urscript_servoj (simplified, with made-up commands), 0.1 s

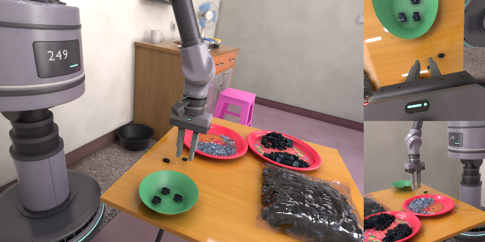R joints -9 83 74 -7 28 92, 528 80 52, 0 0 -100, -100 -1 0, 28. Torso joints 159. Camera 668 -460 426, -27 86 -43, 93 35 12
servoj([-0.1597, 1.4404, 1.2894, -0.1269, 0.4814, 1.6052])
rq_move(191)
set_torso([0.159])

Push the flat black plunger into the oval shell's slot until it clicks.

servoj([-0.1611, 1.4382, 1.2941, -0.1271, 0.4740, 1.6089])
